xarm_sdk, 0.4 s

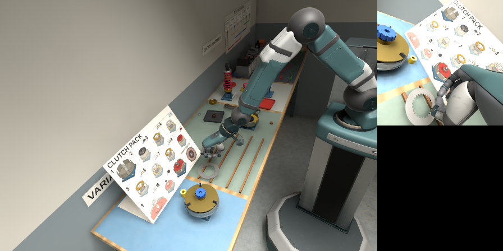R 403 -415 98, 3 -4 -100, 62 -79 5, 0, tips 17 38 106, 19 55 108, 6 43 73. Base. Camera 947 61 809, -55 -60 -59, -66 74 -13
arm.set_servo_cartesian([403.1, -415.2, 97.8, 176.9, 0.1, 38.0])
arm.set_gripper_position(0)
arm.move_thumb(17.5, 38.4, 106.0)
arm.move_index(18.9, 55.3, 108.1)
arm.move_middle(5.9, 43.2, 73.5)
base.move(0.0, 0.0, 0.0)

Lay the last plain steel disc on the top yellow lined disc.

arm.set_servo_cartesian([409.3, -423.3, 91.4, 176.9, 0.7, 38.5])
arm.set_gripper_position(123)
arm.move_thumb(16.6, 27.7, 105.5)
arm.move_index(17.2, 68.3, 107.1)
arm.move_middle(5.7, 43.5, 74.1)
base.move(-0.1, 0.0, 0.0)
